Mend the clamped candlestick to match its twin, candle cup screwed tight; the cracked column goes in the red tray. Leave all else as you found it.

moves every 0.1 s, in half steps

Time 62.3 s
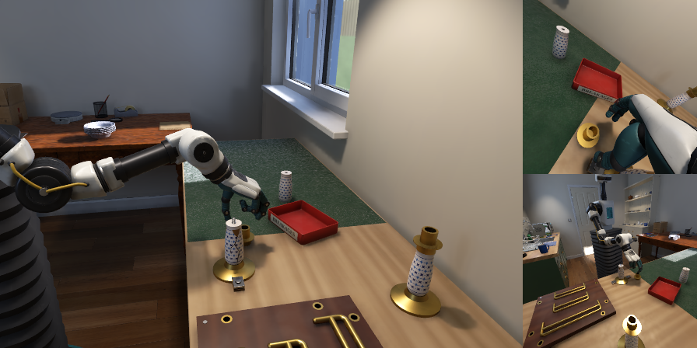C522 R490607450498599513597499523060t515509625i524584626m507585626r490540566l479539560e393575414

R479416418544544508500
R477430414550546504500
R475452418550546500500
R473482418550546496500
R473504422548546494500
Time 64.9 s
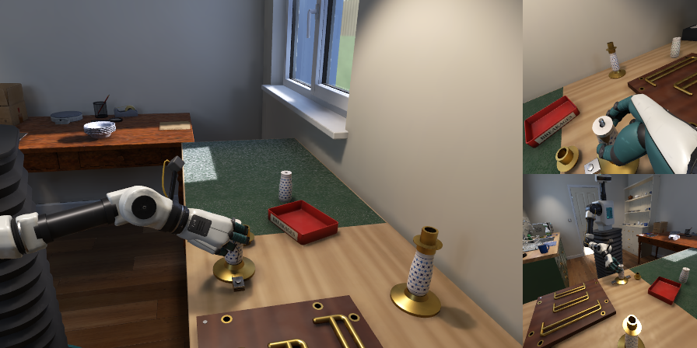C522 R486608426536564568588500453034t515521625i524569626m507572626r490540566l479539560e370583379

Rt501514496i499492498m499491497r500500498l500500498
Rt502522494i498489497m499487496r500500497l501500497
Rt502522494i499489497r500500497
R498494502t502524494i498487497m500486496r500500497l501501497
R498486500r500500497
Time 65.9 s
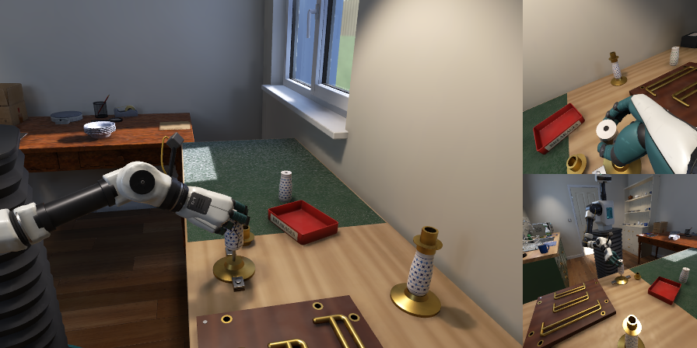C522 R487593426536564568588500453029t514523624i524566625m506570626r490540558l479541553e373582376

R496396500
R498396498r499501498l500501498
R506414492500504500500
R516440486498510500500
R534478470496520502500r500502499
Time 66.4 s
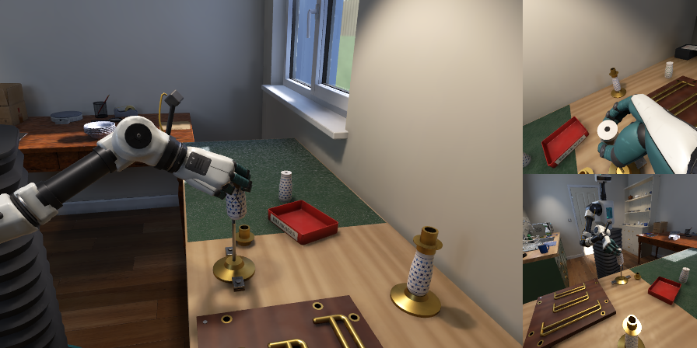C522 R489574423539564566586500449029t514523624i524565625m506569626r490541556l478542551e381577372

R552516456496528502500
R566550441496536504500
R572566437496538504500
R570568437494538504500
R560560446494534502500
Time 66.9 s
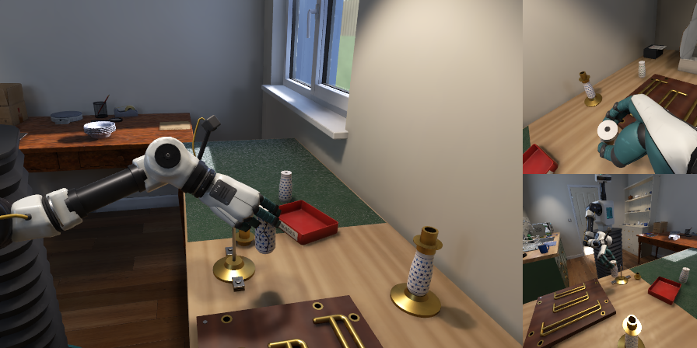C522 R506588408554568549568500426029t514523624i524565625m506569626r490543556l478542551e387576379

R544542462496526502500
R526526476498516500500
R510508488500508500500
R500500496500504500500t504523494i498491498m499486495
hold
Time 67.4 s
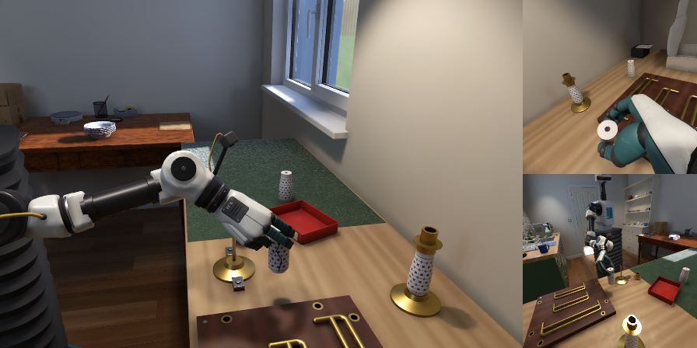C522 R511593403558569543559500420029t515523624i524566625m506569626r490543556l478542551e391576384

hold
hold
B503501504
B511505515
B522510529
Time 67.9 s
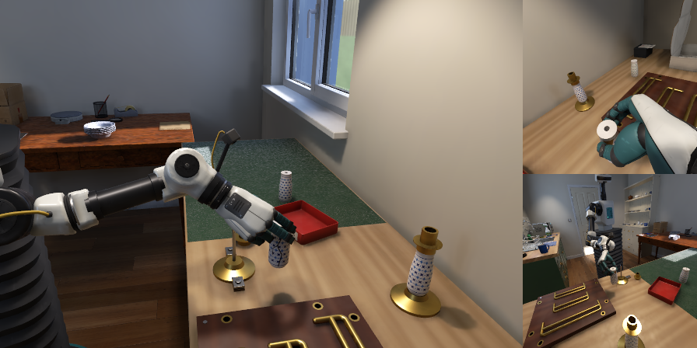C522 R513593409557569545562500421029t516523624i523566625m506569626r490543555l478542551e393576387

Rt501522494i499490497m500487495 B532514542
B539518551
B542520557
B542520557
B538518552
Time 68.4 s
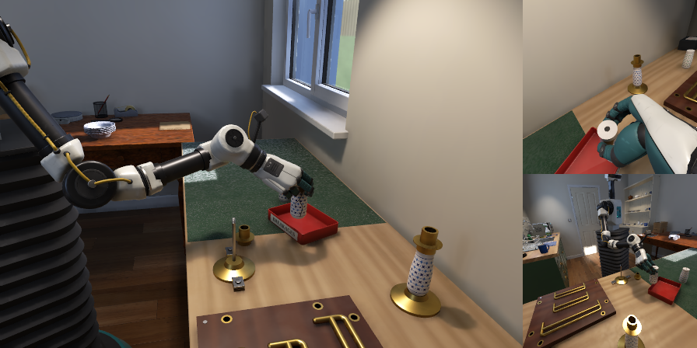C522 R528594467547570554575500434029t515523624i524565625m506569626r490543556l478542551e412576418

B531515543
B522510531
B511505515
hold
hold
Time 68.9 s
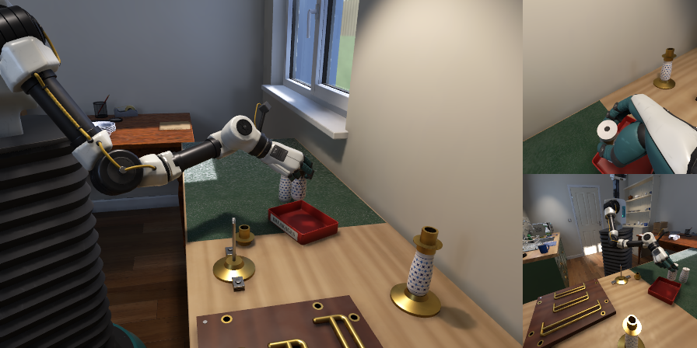C522 R530593488543569558580500440029t515523624i524565625m506569626r490543556l478542551e420576435

hold
hold
hold
hold
hold
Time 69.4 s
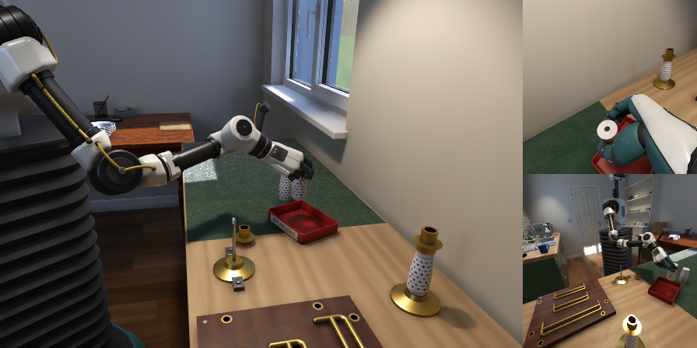C522 R530593488543569558580500440029t515523624i524565625m506569626r490543556l478542551e420576436

hold
hold
R496502500
R496514502
R496532504498500498500
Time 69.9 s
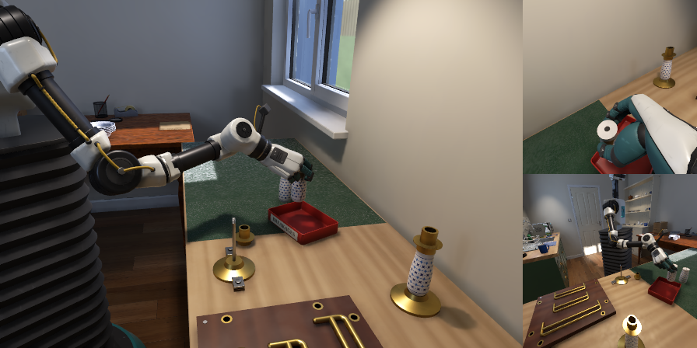C522 R530596488543569558580500440029t515523624i524565625m506569626r490543556l478542551e420576436

R494546502
R494554500498500496500
R494552500t501522494
R496542500498500498500
R496528500
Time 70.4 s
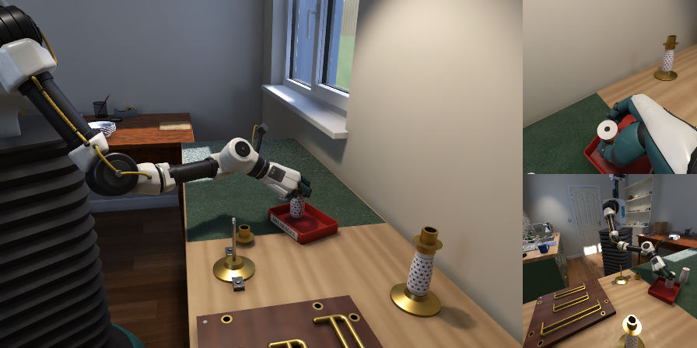C522 R530608488544570556580497440029t514523624i524565625m506569626r490543556l478542551e417578438

R498514500
R498506500
hold
hold
R496498500t501517496i499493498m500490496
Rt500506499i500498499m500496499
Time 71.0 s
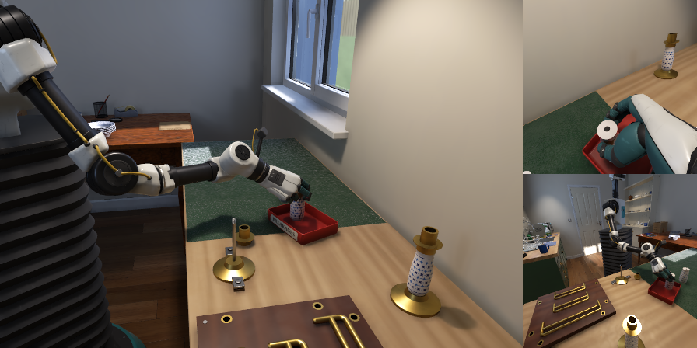C522 R530610489545569556580497440029t515523624i524566625m506569626r490543556l478542551e417578439

Rt500499500i500501500m500501500
Rt500497500i500503500m500503500
Rt500495500i500505500m500505500
Rt500484500i500518500m500516499r500498504l500498504
Rt500489500m500515499r500499503l500499503
